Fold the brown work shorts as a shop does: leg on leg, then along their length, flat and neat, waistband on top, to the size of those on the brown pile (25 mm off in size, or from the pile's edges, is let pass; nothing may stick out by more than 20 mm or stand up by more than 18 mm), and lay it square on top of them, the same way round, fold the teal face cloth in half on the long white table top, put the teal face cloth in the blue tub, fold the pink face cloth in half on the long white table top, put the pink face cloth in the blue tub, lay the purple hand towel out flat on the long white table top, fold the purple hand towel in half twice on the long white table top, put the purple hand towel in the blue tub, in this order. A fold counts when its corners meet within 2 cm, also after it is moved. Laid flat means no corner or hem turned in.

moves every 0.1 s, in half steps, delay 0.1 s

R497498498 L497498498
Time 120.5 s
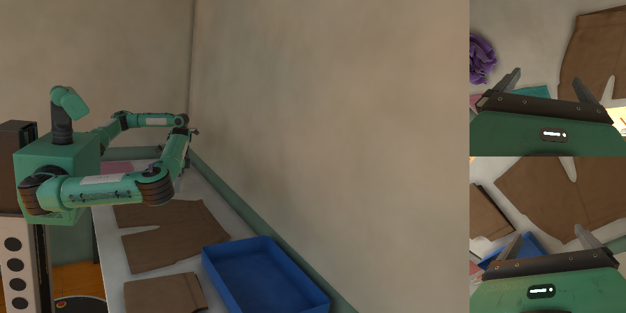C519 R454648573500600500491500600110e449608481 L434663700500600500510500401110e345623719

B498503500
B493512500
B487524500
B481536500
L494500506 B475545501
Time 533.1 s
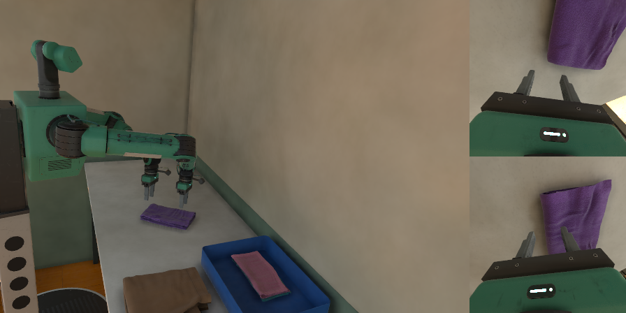C519 R454707641497599486482486403054e456605568 L407707653497599486482485403054e336624710

R536504472487500501500 L540502472487500501500e534514473
R530504475489500501500 L535502475490500502500e530510475
R526504481492500502500 L526502481492500502500e524510480
R518502487494500501500 L517500485494500501500
R506498495496500500500 L509498491
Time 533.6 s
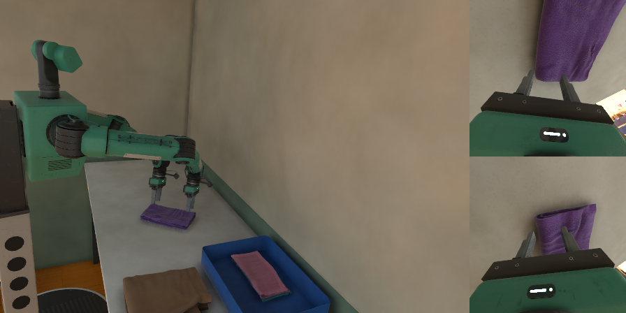C519 R463709635495597477483477404054e456607568 L416708647495597477483476404054e343627705

R499496498 L501498497
hold
hold
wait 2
R497502499 L498502501
R497506499 L498506501
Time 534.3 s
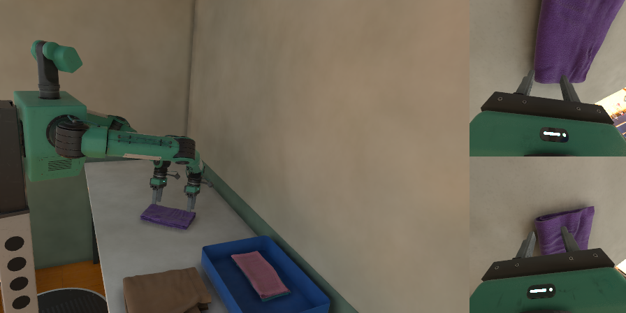C519 R463709635496597476483476405054e455607569 L416708647495597477482476404054e343627704

R497510499 L498512501
R499514498 L498516501
R497518499 L499520503
R497518499 L499520503499500498500
R497516499 L499518503
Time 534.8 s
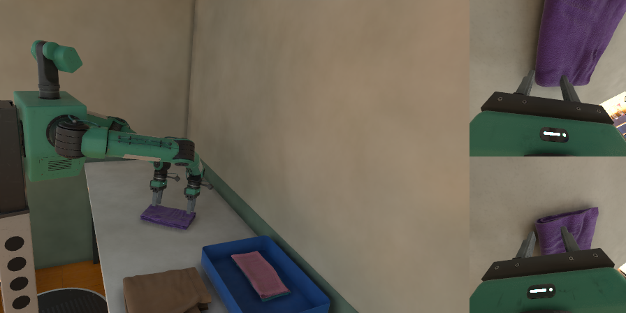C519 R463713635495597476483476405054e454610570 L416713647495597477482476405054e342630703

R497514499 L499516503
R497512499 L498514501
R499508498 L497508499
L499502498
L499500498500498500500
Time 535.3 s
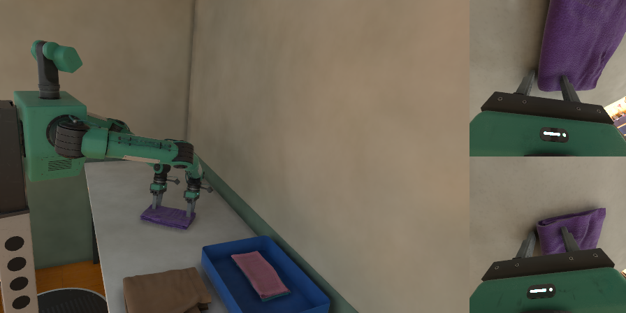C519 R463717635496597476483476405054e454612571 L416717648496597476482476405054e342632703

R497498499
L498498501500500500500
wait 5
R497498499
hold
hold
hold
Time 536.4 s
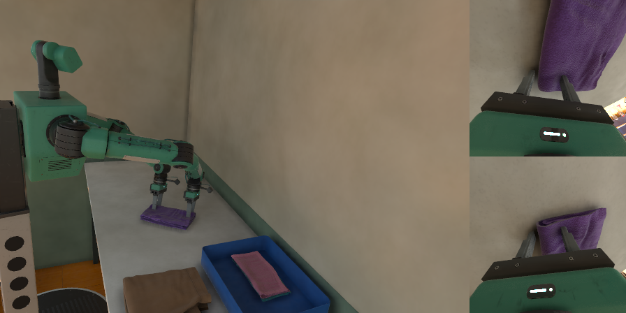C519 R463717635496597476483476405054e454612571 L416717648496597476483476405054e342632703

R496502497 L498502496
L498504496
R496504497 L496504497
R499504498 L497504499
L497504499
L498504496
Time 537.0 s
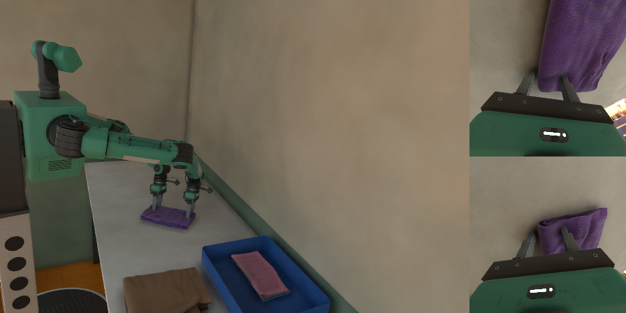C519 R462717635496597476483476405054e454613571 L416718648496597476483476405054e342633702

L498506496
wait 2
L499504498
hold
R498502496500500500496 L498502496497500499496
R497502495498500501500 L497502495496500500500
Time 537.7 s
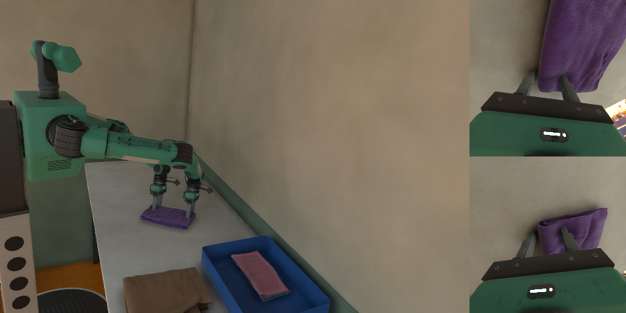C519 R462717635496597476483476404054e454613571 L416718648496597477483476404053e342633702

R497500495496502502496 L497502495495502503496
R497502493496502500500 L497502493495502503500
R497500493496500500496 L498502492496500500495
R497500493 L498502490496500500500
R498500492495500503495 L498500490494500501496
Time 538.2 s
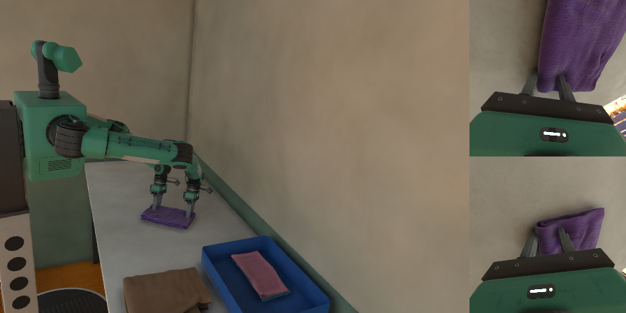C519 R462717634495596473482473405042e453613571 L416718647495596473483472405041e342634702

R498500492494500501500 L498500490494500501500
R497500495494500501496 L497500493494500501495
R498500492492500502500 L497500493492500502500
R498500492490500502496 L497500495489500501497
R497500493489500501500 L497500495487500501500
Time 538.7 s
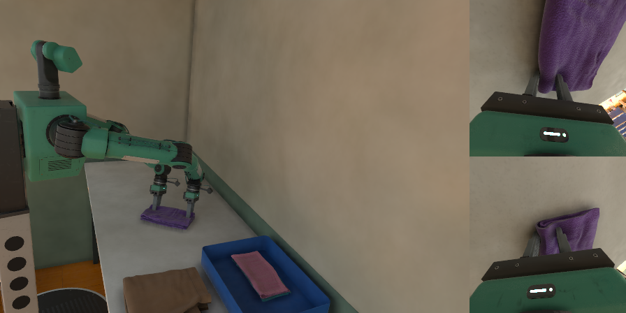C519 R462717632494594467483466407031e452614574 L416718645494594467483466407031e340636702

R497500495492500502500 L497500495492500502500
hold
hold
R497502495497500499497 L497502495496500502496
R497502495489500501500 L497500495490500502500
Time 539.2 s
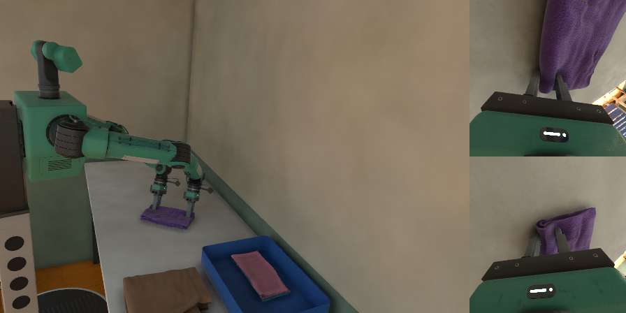C519 R462717632493593463483462409029e450615576 L415718645493592462484462409028e340637702

R497500495481500502496 L499498494484500503496
R497500495478500504500 L499498494478500504500
R498500492478500504496 L497498495476500505497
R498500490478498504500 L497500493478500504500
R498500490478498504497 L498500492478500504496
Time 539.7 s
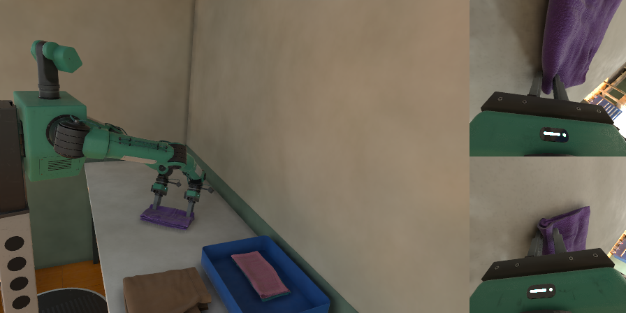C519 R462717631490585447485447417022e443620586 L415717644490584447485446417022e337642700

R498500492478500504500 L498500490479500503500
R498498492479500503495 L498498492481500502495
R498500492483500501500 L498500492484502503500
R498498492487500501492 L499498494486500504492
R498498492490500502492 L499500494490500502492
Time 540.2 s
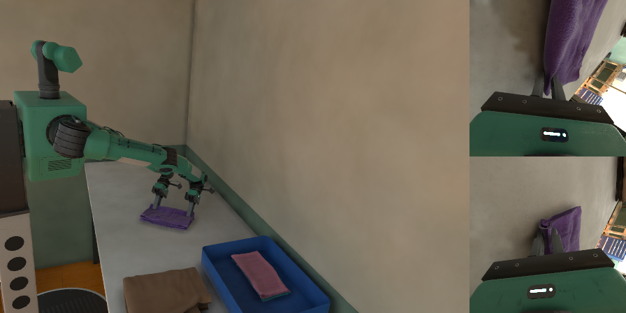C519 R462717630488573433487432428011e431629595 L415717643487573433487432428011e337647697

R497496495494500501495 L498502496494500501494
R496498495497500499495 L497502495498500501494
R497498493499500498495 L497502495500500500495
hold
R498498492
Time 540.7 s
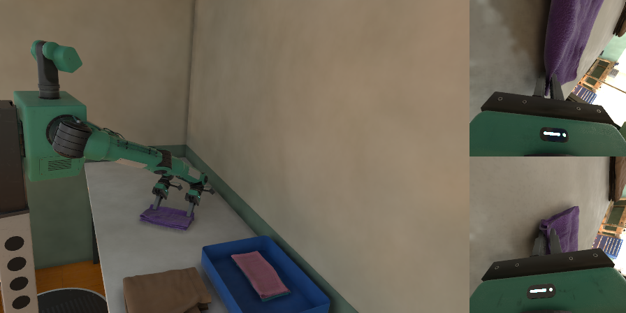C519 R462717630488571430487429431010e428632597 L415717642487570430487428431010e336648696

hold
R497498495
hold
hold
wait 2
R497494493 L496496497503500501500
